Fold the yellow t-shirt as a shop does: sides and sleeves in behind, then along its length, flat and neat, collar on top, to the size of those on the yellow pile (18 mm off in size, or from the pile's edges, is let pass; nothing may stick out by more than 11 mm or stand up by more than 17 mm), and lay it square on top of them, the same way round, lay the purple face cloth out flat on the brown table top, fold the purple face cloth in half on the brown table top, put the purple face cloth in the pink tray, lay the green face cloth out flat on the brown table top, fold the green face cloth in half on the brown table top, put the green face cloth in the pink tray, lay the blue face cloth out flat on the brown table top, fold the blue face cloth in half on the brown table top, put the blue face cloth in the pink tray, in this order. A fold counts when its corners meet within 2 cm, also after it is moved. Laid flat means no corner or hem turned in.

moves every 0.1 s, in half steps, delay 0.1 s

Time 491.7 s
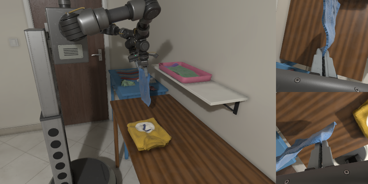C523 R520595556516598513500513401004e518487501 L507596603534590474408526471003e440521662

R503508503499492497500 L494498506506500502500
L497500503
hold
hold
hold
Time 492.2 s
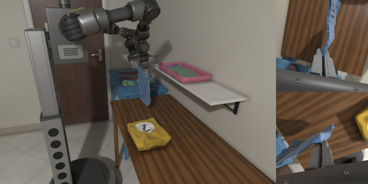C523 R521596557517598513506512401004e517488502 L506596604533592477408526472003e440520662

hold
hold
hold
hold
hold
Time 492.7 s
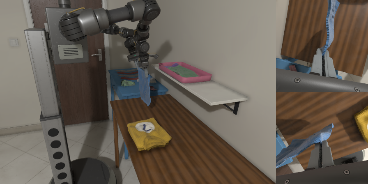C523 R521596557517598513506512401004e517488502 L506596604533592477408526472003e440520662

hold
hold
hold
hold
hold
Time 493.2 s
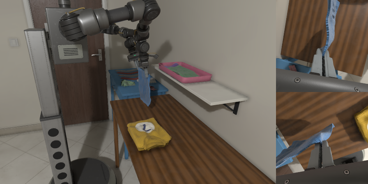C523 R520596557517598513506512401004e517488502 L506596604533592477408526472003e440520662

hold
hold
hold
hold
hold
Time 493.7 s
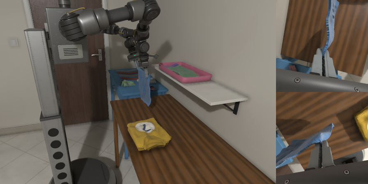C523 R520596557517598513506512401004e517488502 L506596604533592477408526472003e440520662

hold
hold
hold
R500500500
R502502501 L502500501
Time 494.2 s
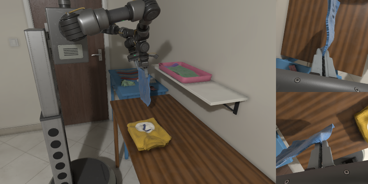C523 R520596557517598513506512401004e517488502 L506596604533592477408526472003e440520662

R506506502 L505502504503500499500
R509510505 L508506507503500497500
R513514506499498497500 L512510508503498497500
R518518508 L515514511504498495500
R520522509 L517518512504500495500
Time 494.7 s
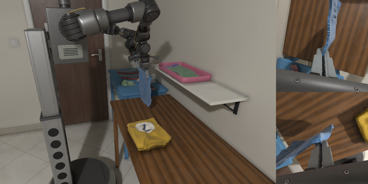C523 R523599558517598513507512401004e517489503 L508598606534592479408528472003e441520661

R524526510499500497500 L520522515504500493500
R524530510499500496500 L525524515504498493500
R526534511499500496500 L525528515505498491500
R528536511499500496500 L525532515505500491500
R528540510500500494500 L527536515505500491500
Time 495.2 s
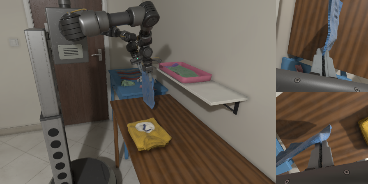C523 R529607561520597512507511401004e517497507 L514605610540590483410535472003e441526660

R529542508500500494500 L529538514504498493500
R527546507500500494500 L528542511503498492500
R526546504502500494500 L522544510503500492500
R513544500501498496500 L507546504503500492500
R495544496 L492546499503500492500e489526501
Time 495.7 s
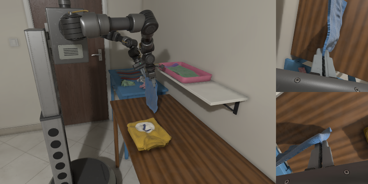C523 R535617563524596513507511401004e517506510 L520614612545588485412540473003e442532658

R477540492499496497500 L477542494503500492500e481526506
R466536489 L465536490503500492500
R458530486501496498500 L458530488503500492500
R458526486500496500500 L456528487502500494500
R458526486 L456526487502500494500
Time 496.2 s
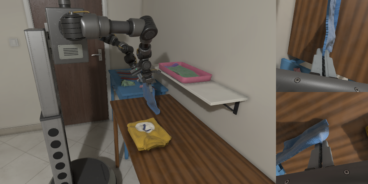C523 R529626561525596513510511401004e516512511 L513624610550586487415546474003e437539659

R456528485498498499500 L456528485502500494500
R458528486498498499500 L458528486502500494500
R460528487498496499500 L460530489500500494500
R462530487 L460532489501500492500
R464532488500496500500 L461532489503500491500
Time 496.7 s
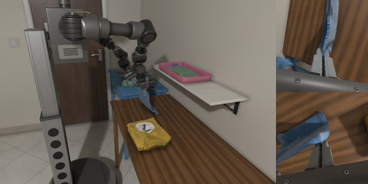C523 R519633557525596513513510401004e515517512 L503631607554583488417550474003e430545661

R464534488500496500500 L463534490503500491500e472528501
R466536489498496499500e496536499 L466536489503500491500
R468536489498496499500e496546492 L466538489503500491500
R468536489 L466538489503500491500
R466536489498496499500 L465536490503500491500
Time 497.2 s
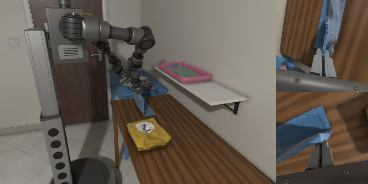C523 R510642555524596513516509402004e514526512 L494640604560579491421557476003e422553662

R466536489498496499500 L463538490503500491500
R468534489 L463536490501500490500
R466534489500496500500 L463536490501502490500
R466534489500496500500 L466536489503500491500
R466534487498496499500 L466536489503500491500
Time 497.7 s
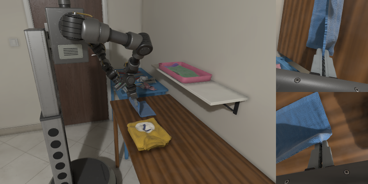C523 R502651552524596513519508402004e511534513 L485649602566575492426563477003e414563659

R468534487498496499500 L464536488503500491500
R466532489498494499500 L463536490503500491500
R465532490e487540494 L463534490503500491500
R466532489500496500500e489548484 L463534490503500491500
R466530487501496498500e488544485 L466532489503500491500
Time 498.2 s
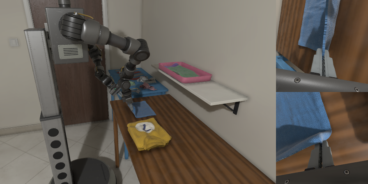C523 R493659549524596512522507403004e508543514 L476658599571570493431569479003e408572654

R468528487499496497500e484536497 L468532487503500491500
R470524490498496499500e484526505 L468530489503500492500
R471522492498496499500 L467528491503500492500
R473516493 L473522493503500492500
R475512492500498500500 L475520494502500494500
